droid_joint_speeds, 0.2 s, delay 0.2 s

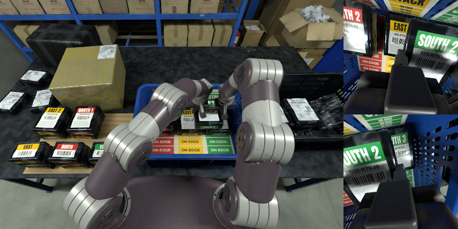R joints 7 42 20 89 -28 19 18, 531 -284 185, 20 -18 -96, 0 -98 18, 0. L joints -37 61 12 54 -15 46 46, 538 -124 189, 20 8 -98, 0 -100 -8, 0. Torso joints 813. Base. Head 0 55. Camera 17 -9 898, 57 1 -82, 0 -100 -1

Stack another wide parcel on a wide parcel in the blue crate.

[0.02, 0.01, -0.01, 0.00, 0.03, -0.01, -0.04, 1.00, -0.01, 0.03, -0.02, -0.03, 0.00, 0.03, 0.01, 1.00, 0.000, 0.001, -0.008, 0.00, 0.00, 0.00]
